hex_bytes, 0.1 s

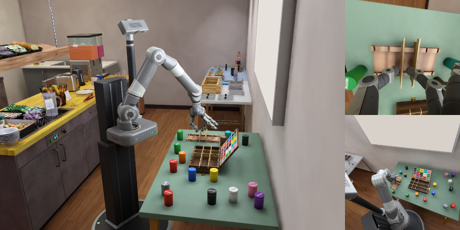R 173 786 1950, 12 99 -3, 97 -12 -19, 17, tips 0 -21 176, 30 125 157, 0 19 178, -30 118 162. Base. Camera 864, -1 33 95, 100 3 0

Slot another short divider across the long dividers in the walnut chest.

8017FD807800800800E6580081F7FF8008008008007E3809800800800800800800
